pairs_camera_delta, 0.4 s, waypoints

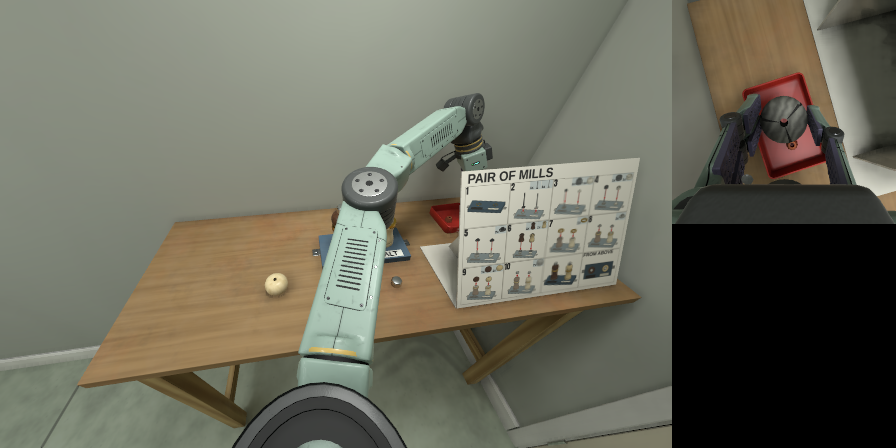R 418 -97 670, 46 71 54, -12 65 -75, 51. Base. Head -9 41. Camera 1340, 0 -75 -66

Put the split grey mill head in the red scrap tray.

position x=+2 y=+19 z=+18 rotation rx=+0.0 ry=+0.0 rz=-0.8 grip=-11 | base forward=+0 left=+0 turn_left=+0.0 | head pan=+0.1 tilt=+0.0
